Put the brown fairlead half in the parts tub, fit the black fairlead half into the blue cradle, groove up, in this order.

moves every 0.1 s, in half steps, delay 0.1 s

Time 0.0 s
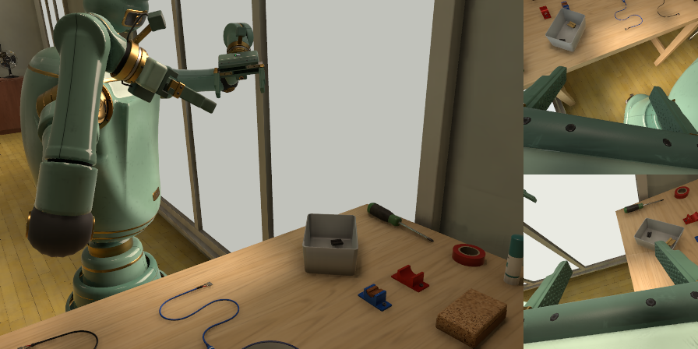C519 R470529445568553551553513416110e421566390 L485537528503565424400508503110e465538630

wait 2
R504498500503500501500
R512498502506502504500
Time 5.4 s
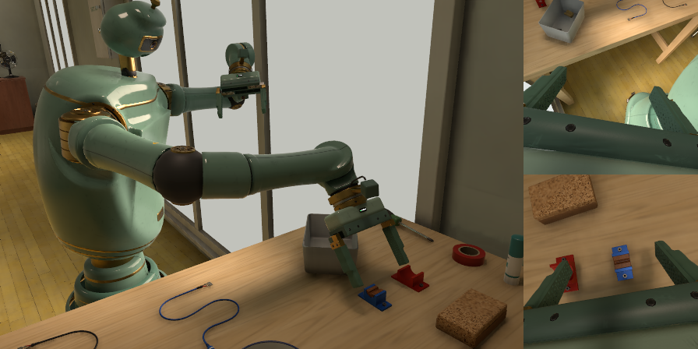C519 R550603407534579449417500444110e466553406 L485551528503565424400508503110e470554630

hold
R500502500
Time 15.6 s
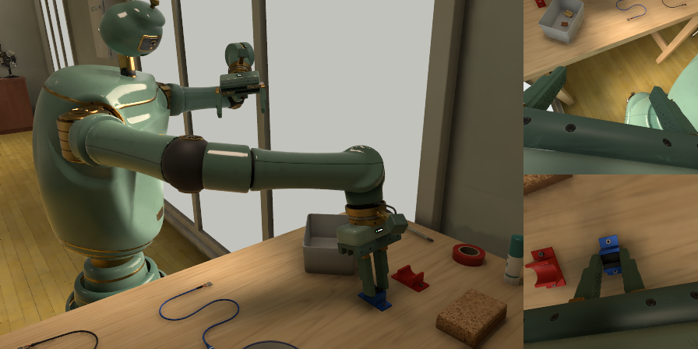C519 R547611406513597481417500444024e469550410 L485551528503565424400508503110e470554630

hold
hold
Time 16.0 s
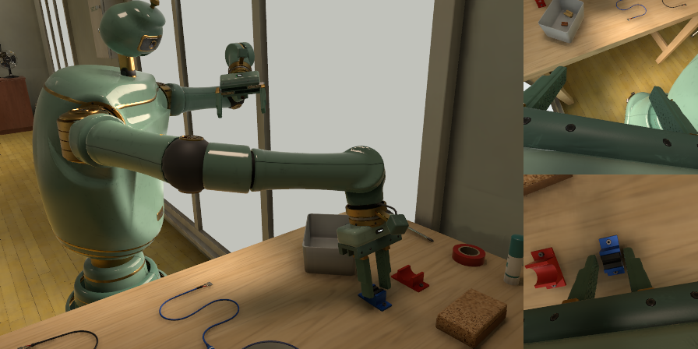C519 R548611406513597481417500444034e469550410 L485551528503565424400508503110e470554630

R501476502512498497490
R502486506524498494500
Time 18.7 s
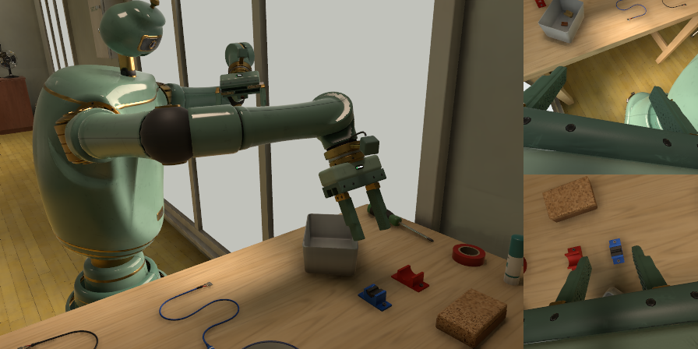C519 R546585410528587459417500444055e464536405 L485551528503565424400508503110e470554630

hold
hold
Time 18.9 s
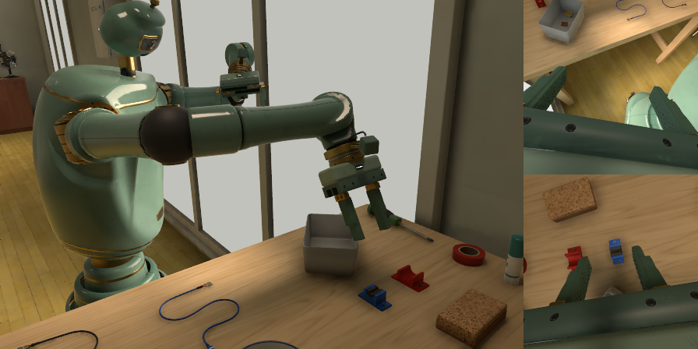C519 R546585410528587459417500445055e464536405 L485551528503565424400508503110e470554630

hold
hold
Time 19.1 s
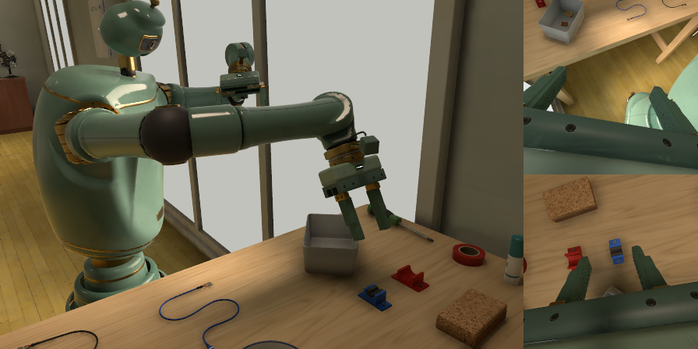C519 R546585410528587459417500445055e464536405 L485551528503565424400508503110e470554630

hold
hold
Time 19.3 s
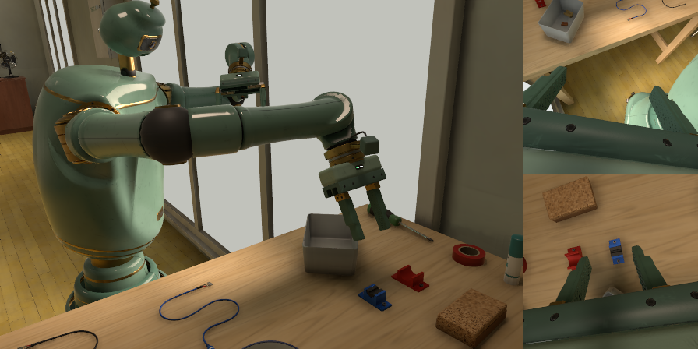C519 R546585410528587459417500445055e464536405 L485551528503565424400508503110e470554630

hold
hold
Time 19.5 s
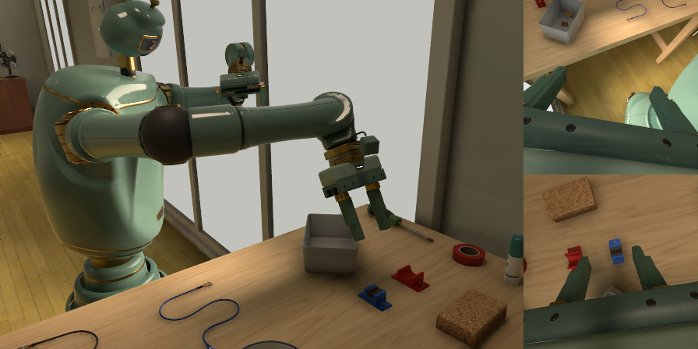C519 R546585410528587459417500445055e464536405 L485551528503565424400508503110e470554630

done
